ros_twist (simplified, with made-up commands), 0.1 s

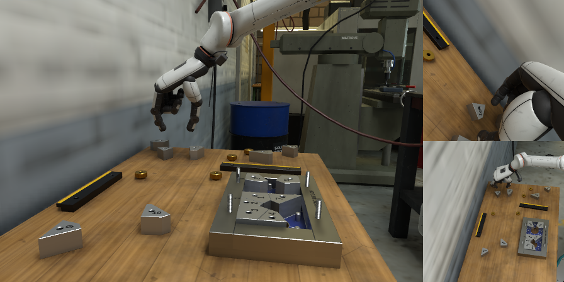R 769 -269 100, 5 -22 -97, 98 18 1, 35, tips 21 27 176, 21 105 178, 9 62 105, -14 57 94, -30 56 85. Base. Camera 520 618 243, 16 -97 -20, -99 -16 1

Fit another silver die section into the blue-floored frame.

twist: {linear: {x: 0.146, y: -0.156, z: -0.004}, angular: {x: -0.10, y: -0.02, z: -0.80}}
gripper: {position: 0.035}
thumb: {thumb_x: 0.000, thumb_y: 0.000, thumb_z: 0.000}
index: {index_x: 0.000, index_y: 0.000, index_z: 0.000}
middle: {middle_x: 0.000, middle_y: 0.000, middle_z: 0.000}
ring: {ring_x: 0.000, ring_y: 0.000, ring_z: 0.000}
little: {little_x: 0.000, little_y: 0.000, little_z: 0.000}
cmd_vel: {linear: {x: 0.000, y: 0.000}, angular: {z: 0.00}}
